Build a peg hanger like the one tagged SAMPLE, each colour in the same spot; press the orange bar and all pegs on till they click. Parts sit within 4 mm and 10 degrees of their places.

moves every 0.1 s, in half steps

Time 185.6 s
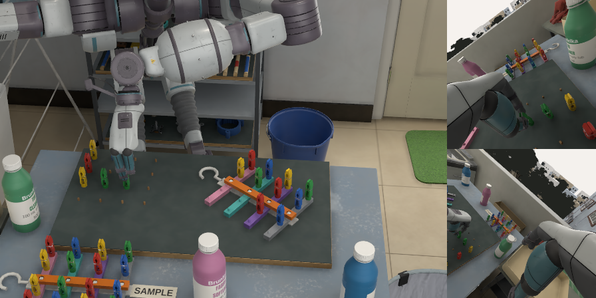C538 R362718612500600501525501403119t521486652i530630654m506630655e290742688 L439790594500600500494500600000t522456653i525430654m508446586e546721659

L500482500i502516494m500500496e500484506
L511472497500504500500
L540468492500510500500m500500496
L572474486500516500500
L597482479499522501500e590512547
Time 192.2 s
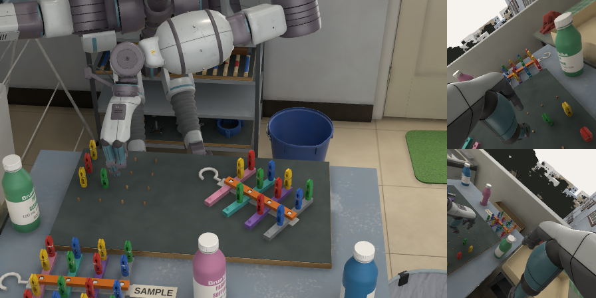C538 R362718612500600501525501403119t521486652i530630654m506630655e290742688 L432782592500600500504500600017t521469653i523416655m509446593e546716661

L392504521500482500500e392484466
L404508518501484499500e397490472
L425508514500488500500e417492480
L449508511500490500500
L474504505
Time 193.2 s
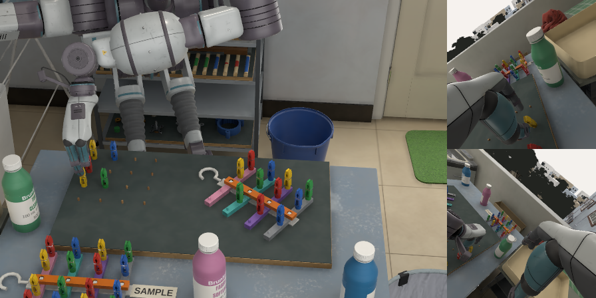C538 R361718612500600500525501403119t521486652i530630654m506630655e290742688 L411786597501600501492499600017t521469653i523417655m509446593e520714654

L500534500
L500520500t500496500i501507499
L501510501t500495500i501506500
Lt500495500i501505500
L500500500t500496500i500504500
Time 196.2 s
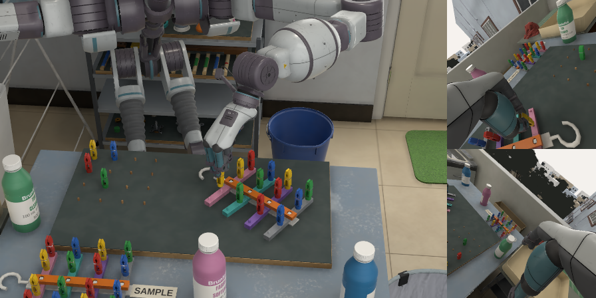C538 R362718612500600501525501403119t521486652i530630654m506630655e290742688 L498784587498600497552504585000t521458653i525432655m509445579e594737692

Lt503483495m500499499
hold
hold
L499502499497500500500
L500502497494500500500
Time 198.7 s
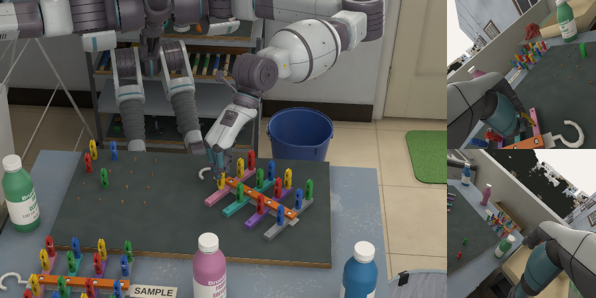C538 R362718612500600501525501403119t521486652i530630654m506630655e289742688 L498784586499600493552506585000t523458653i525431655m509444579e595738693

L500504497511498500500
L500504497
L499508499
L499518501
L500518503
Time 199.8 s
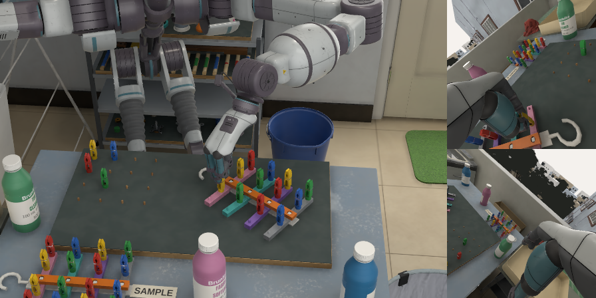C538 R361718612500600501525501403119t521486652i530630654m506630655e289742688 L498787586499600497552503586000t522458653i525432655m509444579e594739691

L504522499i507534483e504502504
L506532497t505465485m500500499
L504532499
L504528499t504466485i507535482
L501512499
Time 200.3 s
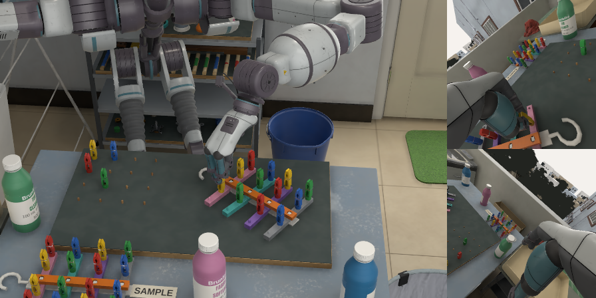C538 R361718612500600500525500403119t521486652i530630654m506630655e290742688 L498788586498600496552504585000t522456652i525431655m509445578e594739691

L499494499
L497492500
L499494501
hold
hold
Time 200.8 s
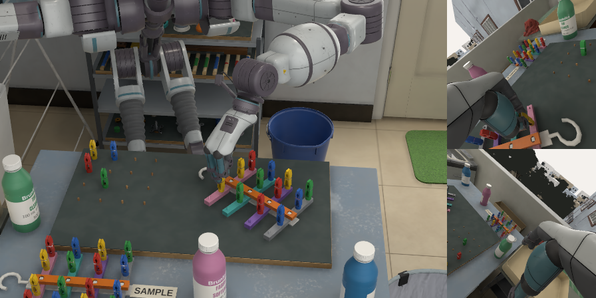C538 R362718612500600501525501403119t521486652i530630654m506630655e290742688 L498787586499600497552503586000t522457653i525431655m509445578e594739691

hold
L500502500t503473490i505527488
L500504500t501491497i502510497
L500504500t500501500i500499500
hold
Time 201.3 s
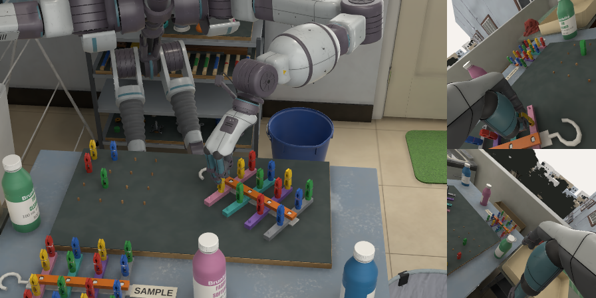C538 R362718612500600501525501403119t521486652i530630654m506630655e290742688 L498787586499600497552503586000t522458653i525430655m509445578e594739691

L500498500t500501500
L500494500i500500499
L500484500t500502500i499498500
L494476500t500506500i499492500m500501503
L467476504500492500500t500510500i498487499m500500505e483476486
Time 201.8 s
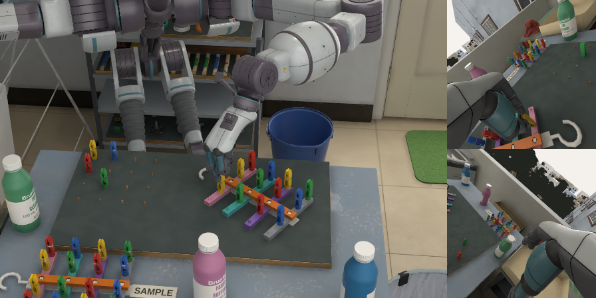C538 R362718612500600501525501403119t521486652i530630654m506630655e290742688 L497784586499600497552503586005t521461653i524427655m509445579e593738691

L438486508501484499500i499488499m500503507e471468473
L408492511501478499500t500504500i499493500m500501508e451460455
L391496511501474499500m500500506e441458448
L387496512501474499500m500500504e429460441
L388498514501474499500i500501500m500500503e420466438
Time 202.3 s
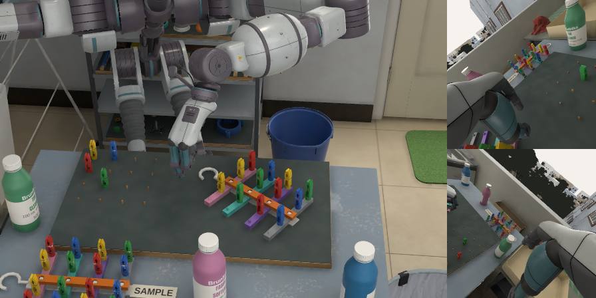C538 R361718612500600501525501403119t521486652i530630654m506630655e290742688 L473782589500600499533501594017t521469653i523415655m509446589e579728679

L388500514500472500500m500500503e413466439
L387500512500472500500e406466441
L387502512501474499500m500499502e398472440
L387502512501474499500e392470446
L394506514500474500500e392478452
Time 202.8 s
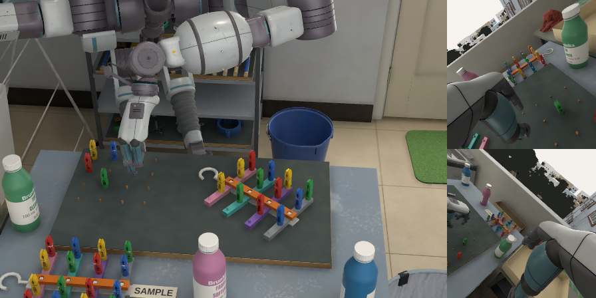C538 R362718612500600501525501403119t521486652i530630654m506630655e290742688 L443782593500600500508500600017t521469653i523415655m509446592e553719663

L405504511500476500500e397482460
L425508509501482499500e414490469
L448508506500488500500e439492481
L473506504e469496491
Le493498498
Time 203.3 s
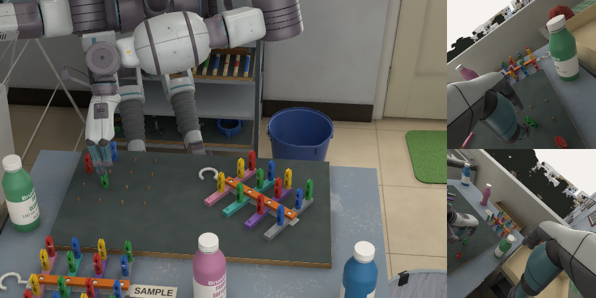C538 R361718612500600501525501403119t521486652i530630654m506630655e290742688 L425784596501600500493500600017t521469653i523415655m509446593e534716656

L501500501500500500500
hold
L500502500t500499500i500501500
L499516499t500496500i500504500
L500530500
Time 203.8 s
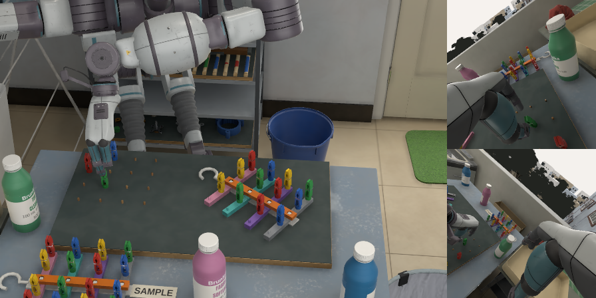C538 R361718612500600501525501403119t521486652i530630654m506630655e290742688 L425785596501600500492500600016t521467653i523417655m509446593e534717656

L501530499t500496500i500504500
L501522499t500497500i501504500
Lt500497500i501504500
Lt500497500i501504500
L500500500t500497500i500504500
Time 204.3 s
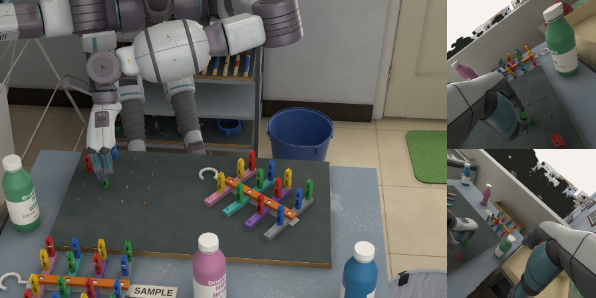C538 R362718612500600501525501403119t521486652i530630654m506630655e290742688 L425790596501600500493500600007t522462653i524423655m509446593e534720655

Lt500497500i500504500
Lt500497500i500504500
Lt500497500i501504500
Lt500497500i501504500
Lt499496500
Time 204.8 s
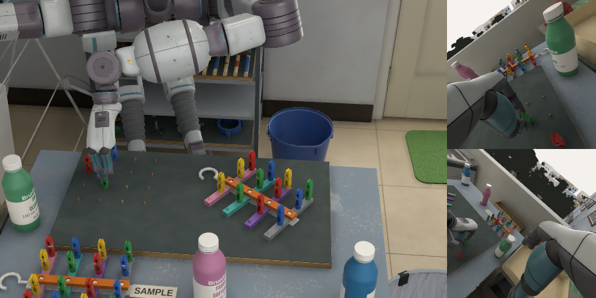C538 R362718612500600501525501403119t521486652i530630654m506630655e290742688 L425790596501600500493500600001t522458653i524428655m509446593e534720655

Lt500497499i500504499
Lt501490497i501510496m500500497
Lt502485494i503517493m500501496
Lt502484495
Lt502484495i503516494m500500496
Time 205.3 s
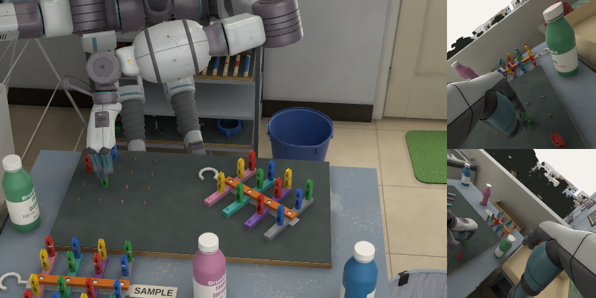C538 R362718612500600501525501403119t521486652i530630654m506630655e290742688 L425790595501600500493500600000t522457652i525430654m509447589e534720655

Lm500500496
Lm500500496
L500492500m500500496
L500478500
L521470490500504500500m500500496
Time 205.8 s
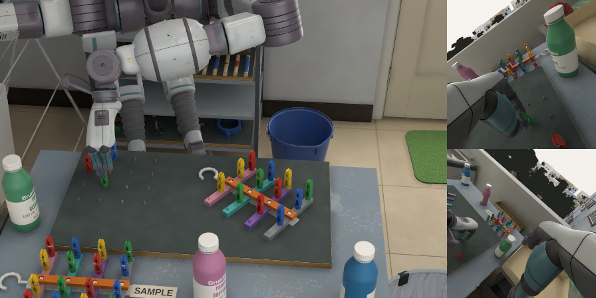C538 R362718612500600501525501403119t521486652i530630654m506630655e290742688 L425788595501600500492500600000t522456653i525430654m509446583e534719655

L556472477500510500500e553496521
L588478462499514501500e579504530
L608484454499518501500m500499498e593514535
L615490449499520501500e597522540
L617494448499520501500e588526540
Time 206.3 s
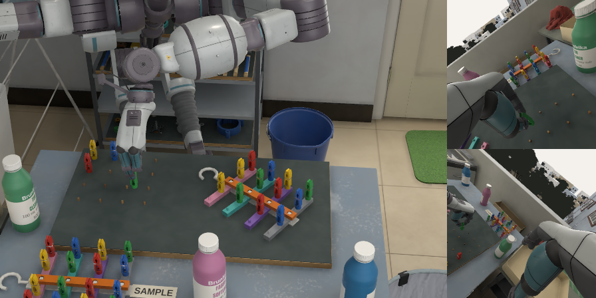C538 R362718612500600500525500403119t521486652i530630654m506630655e290742688 L448782585501600499507501600000t522456653i525430654m509445579e554721663

L615496449499520501500e583532539
L615496449499518501500e573532538
L617498448499518501500e567534538
L617500448499520501500e560534536
L615500449497520500500e550532532
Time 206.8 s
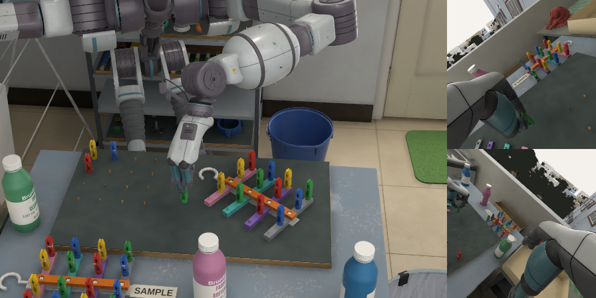C538 R362718612500600500525500403119t521486652i530630654m506630655e290742688 L479781571500600499525501597000t522456653i525430654m509445579e574730673

L615502449497518500500e542534526
L615502449499518501500e536534520
L617502448499520501500e527536516
L613506449497518500500e520534512
L604504452497516500500e511528506
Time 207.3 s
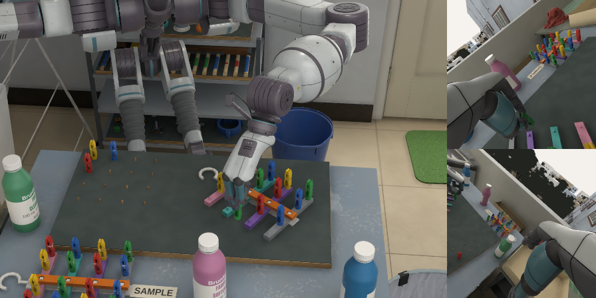C538 R362718612500600500525500403119t521486652i530630654m506630655e289742688 L510782556498600497542503591000t522456653i525430654m509445579e582739678

L587506463497514500500
L564508471500512500500
L537504484t503484495m500499499
L513502493499502499500
hold
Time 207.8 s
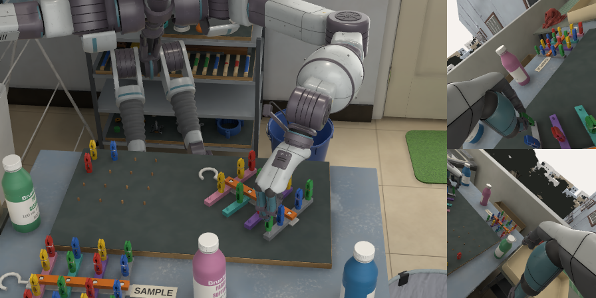C538 R362718611500600501525501403119t521486652i530630654m506630655e290742688 L525783549498600497550504586000t522456653i525430654m509444578e582744677

hold
hold
L503504500501498499500
L503506500
L500514500501498499500
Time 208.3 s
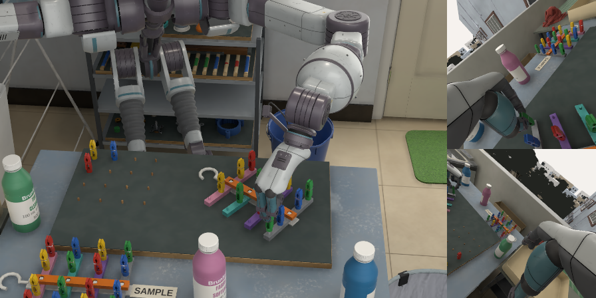C538 R362718612500600501525501403119t521486652i530630654m506630655e290742688 L525784549499600497549503587000t522456653i525430654m509444578e582744677

L500520500
L500516500
hold
hold
L500506500t504480493i503519493m500500501
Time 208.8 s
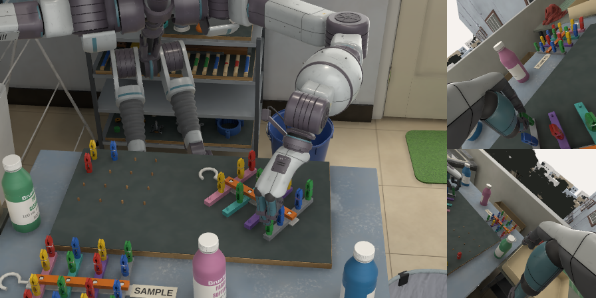C538 R361718612500600501525501403119t521486652i530630654m506630655e290742688 L525786550499600497549503587000t522456653i525430654m509444578e582745677

L501512499t505469487i505530486
L504522499t505466485i505533484
L506530497i505533483
L506532497e503510503
L504528499503500500500t504468486i506534483e501502501
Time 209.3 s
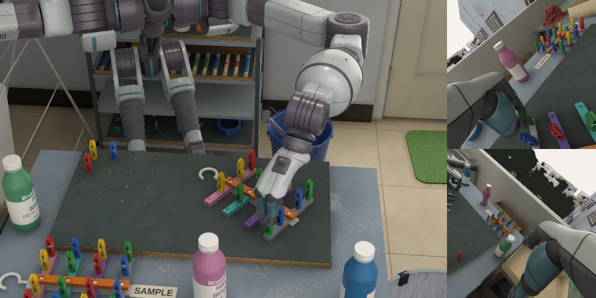C538 R361718612500600500525500403119t521486652i530630654m506630655e290742688 L525787549499600496549504587000t522455652i525430654m509444579e583746677

L503510500
L500494500
L500492500
hold
hold
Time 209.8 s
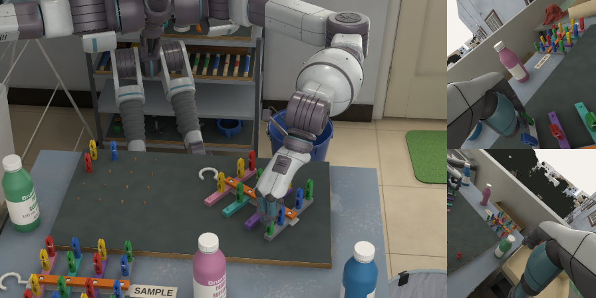C538 R362718611500600501525501403119t521486652i530630654m506630655e290742688 L526786549499600498549503587000t521455652i524430654m509444579e582745677

hold
hold
hold
L500498500
hold
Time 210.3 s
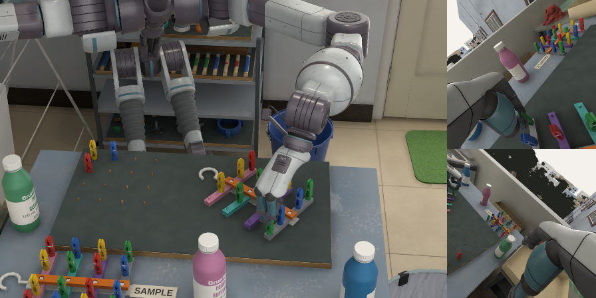C538 R362718612500600501525501403119t521486652i530630654m506630655e290742688 L525786550499600498549503587000t521455652i524430654m509444579e582745677

L500494500
L500492500
hold
hold
L500506500
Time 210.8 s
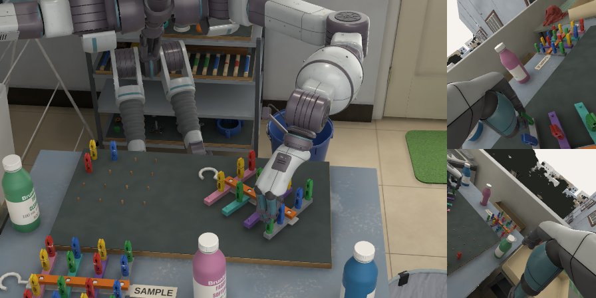C538 R362718612500600501525501403119t521486652i530630654m506630655e290742688 L525785550499600497549503587000t521455652i524430654m509444579e582744677

L500510500
L500508500
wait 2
Lt503474490i505526489
L500498500t501491497i502509497
L500500500t500501500i500500499
Li500499500
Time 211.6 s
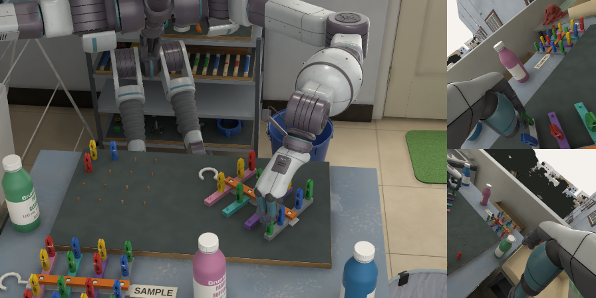C538 R362718612500600501525501403119t521486652i530630654m506630655e290742688 L525787549499600498549503587000t521456652i524429655m509444579e582745677

Lt500501500
L500494500
L500482500t501502500i500498500
L496474504t500507500i499493499m500501503
L470480521500496500500t500512500i498488499m500502505e506480509
